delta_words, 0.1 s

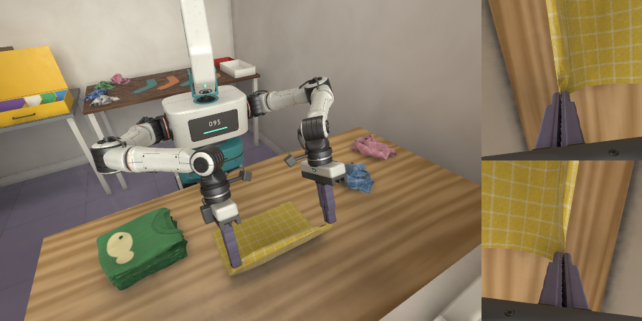R -46 538 324, 18 90 -40, 37 -44 -82, 2. L 222 537 444, 18 90 -40, -37 44 82, 2. Base. Camera 1450, -3 59 81, 100 6 0

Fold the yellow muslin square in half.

R down 1 near 1 tipaway 0 close 2 L near 1 tipaway 0 close 2 B500500500
